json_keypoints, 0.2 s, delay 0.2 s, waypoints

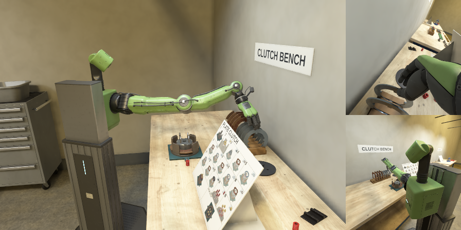R 149 -876 162, 13 -24 -96, -88 -48 0, 13, tips 15 33 124, 23 61 126, 7 61 126, -10 40 66. Base. Camera -1122 -935 646, 88 36 -32, 36 -93 -5
{"arm": {"points": [133.8, -846.9, 277.0, 163.5, -868.4, 161.5, 134.9, -883.9, 161.7], "thumb": [15.2, 33.4, 124.2], "index": [23.4, 60.9, 125.6], "middle": [6.8, 60.9, 125.7], "ring": [-9.9, 40.0, 66.0]}, "base": [0.0, 0.0, 0.000]}

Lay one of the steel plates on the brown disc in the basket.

{"arm": {"points": [135.9, -848.7, 261.9, 165.9, -870.3, 146.6, 136.9, -886.0, 146.7], "index": [24.3, 61.4, 125.5], "ring": [-9.9, 40.0, 65.8]}}
